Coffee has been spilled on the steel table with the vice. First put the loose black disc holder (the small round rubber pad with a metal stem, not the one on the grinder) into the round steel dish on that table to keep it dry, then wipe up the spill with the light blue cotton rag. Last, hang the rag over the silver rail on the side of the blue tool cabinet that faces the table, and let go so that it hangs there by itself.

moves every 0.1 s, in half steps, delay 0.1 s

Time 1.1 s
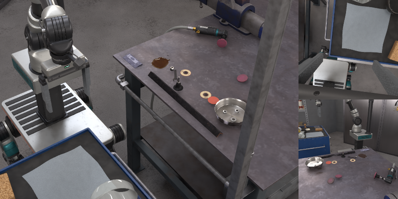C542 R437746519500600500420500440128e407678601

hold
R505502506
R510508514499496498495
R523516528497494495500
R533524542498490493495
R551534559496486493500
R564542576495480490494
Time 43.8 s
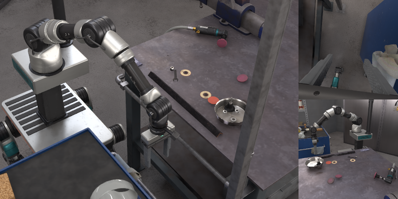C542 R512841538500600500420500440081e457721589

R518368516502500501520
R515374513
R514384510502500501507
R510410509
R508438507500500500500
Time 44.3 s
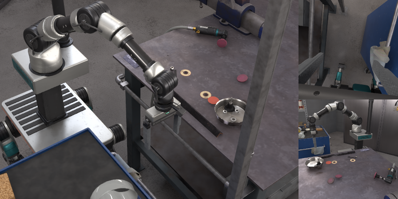C542 R516812541500600500420500440128e453710594

R505468504
hold
hold
hold
hold
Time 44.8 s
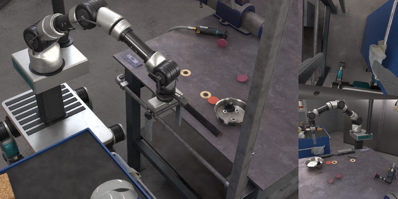C542 R518804542500600500420500440128e452708595

hold
hold
hold
hold
hold
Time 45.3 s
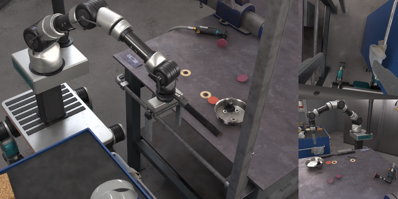C542 R518804542500600500420500440128e452708595

hold
hold
hold
hold
hold
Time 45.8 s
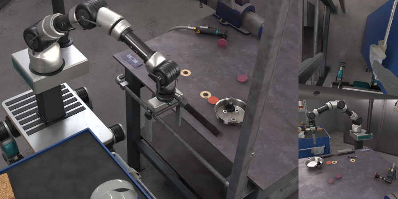C542 R518804542500600500420500440128e452708595

hold
hold
hold
hold
hold
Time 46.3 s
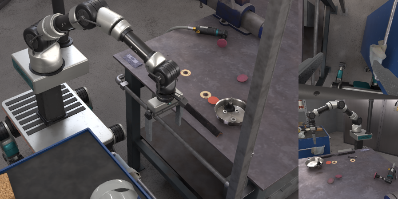C542 R518804542500600500420500440128e452708595

hold
hold
hold
hold
hold
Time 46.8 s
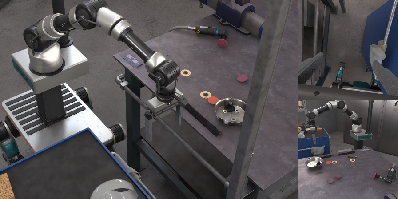C542 R518804542500600500420500440128e452708595

hold
hold
hold
hold
hold
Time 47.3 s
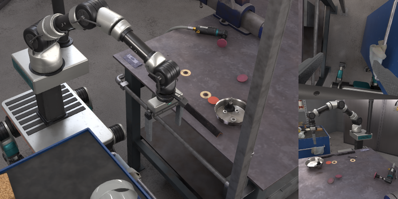C542 R518804542500600500420500440128e452708595

done
